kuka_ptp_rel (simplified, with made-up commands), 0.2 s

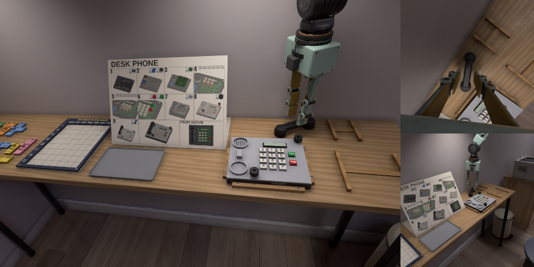R joints 69 49 98 0 30 84, 327 -769 72, 2 -4 -100, -46 89 -4, 44. Torso joints 158. Camera 480 -83 520, 21 -77 -61, -98 -18 -11

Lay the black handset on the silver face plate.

PTP_REL {A1 0.01, A2 0.50, A3 -0.05, A4 0.00, A5 -0.43, A6 -0.01}
